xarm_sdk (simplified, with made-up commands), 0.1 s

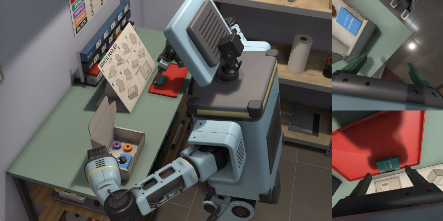R 500 -521 62, 29 -1 -96, 0 100 -1, 92. L 428 270 96, 3 -16 -99, -50 86 -15, 110. Base. Camera -147 1141 1447, 26 -69 -68, -94 -35 1
right.set_servo_cartesian([499.8, -520.7, 61.7, -179.2, 17.0, -179.6])
right.set_gripper_position(712)
left.set_servo_cartesian([427.8, 270.2, 96.3, -171.4, -3.0, -150.4])
left.set_gripper_position(850)
base.move(0.0, 0.0, 0.0)

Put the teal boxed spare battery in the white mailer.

right.set_servo_cartesian([501.0, -520.3, 55.6, -179.2, 17.0, -179.9])
left.set_servo_cartesian([427.8, 270.0, 96.4, -171.4, -3.0, -150.4])
